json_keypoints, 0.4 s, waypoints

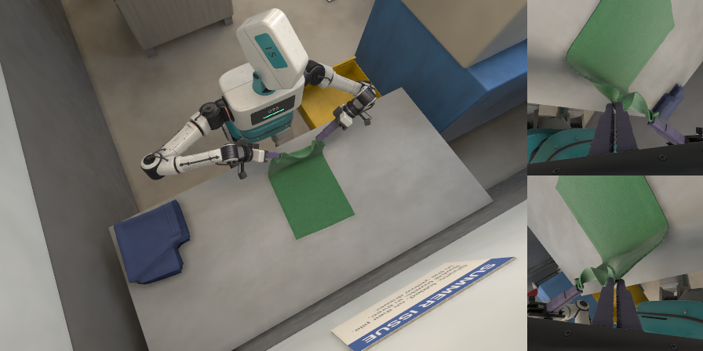R 292 -63 984, 5 72 -70, -68 -49 -55, 6. L 304 151 976, 3 -72 -70, 67 -50 55, 5. Base. Camera 736 -307 2154, -31 13 -94, 44 90 -2
{"right": {"points": [286.3, -148.9, 1067.5, 301.0, -56.6, 991.0, 283.6, -69.2, 976.9]}, "left": {"points": [300.2, 236.8, 1059.6, 312.1, 144.4, 983.0, 295.5, 156.8, 969.5]}, "base": [0.0, 0.0, 0.000]}

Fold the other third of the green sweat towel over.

{"right": {"points": [286.3, -148.9, 1067.3, 301.6, -56.3, 991.4, 283.0, -69.6, 976.3]}, "left": {"points": [300.2, 236.0, 1059.9, 312.5, 143.4, 983.3, 294.5, 157.0, 968.8]}, "base": [-0.2, 0.0, 0.000]}
